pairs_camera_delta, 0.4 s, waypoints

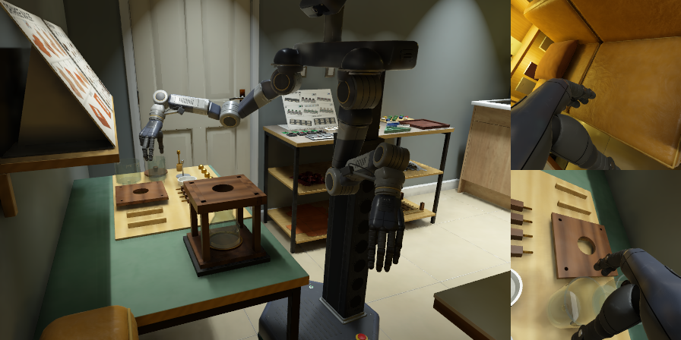R -414 -66 1494, 0 95 31, -24 30 -92, 93, tips 15 -7 124, 24 101 126, 6 101 126, -10 40 66, -21 39 59. L 288 198 869, 0 95 31, 32 -30 90, 96, tips 15 12 123, 21 -106 124, 4 -106 125, -13 -107 122, -28 -104 102. Base. Camera 547, 0 -95 -32

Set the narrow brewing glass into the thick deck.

R: position x=+0 y=+32 z=+11 grip=-1 thumb thumb_x=+0 thumb_y=+0 thumb_z=+0 middle middle_x=+0 middle_y=+0 middle_z=+0 ring ring_x=+0 ring_y=+0 ring_z=+0 little little_x=+1 little_y=+1 little_z=+0 | L: position x=+0 y=+0 z=+0 | base forward=+0 left=+0 turn_left=+0.0
